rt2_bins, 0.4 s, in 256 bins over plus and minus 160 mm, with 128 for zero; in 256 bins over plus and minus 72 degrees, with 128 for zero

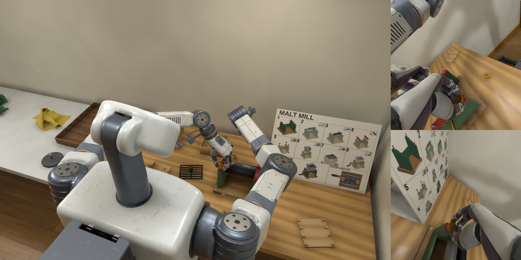R 648 -182 872, 0 1 -100, -14 -99 -1, 5, tips 12 38 123, 25 68 125, 5 49 122, -11 42 56, -22 42 51. L 553 -39 874, 0 0 -100, 17 99 0, 16, tips 21 -32 124, 23 -64 126, 5 -61 124, -10 -43 56, -22 -42 51. Base. Camera -289 -301 1780, 71 31 -63, 38 -92 -3

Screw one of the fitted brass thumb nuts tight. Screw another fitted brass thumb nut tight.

0 131 128 129 128 128 112 255 129 128 127 127 127 127 128 129 128 128 128 128 128 128 128 128 128 128 128 128 128 181 130 147 133 128 114 130 128 118 130 128 128 129 128 128 129 128 128 128
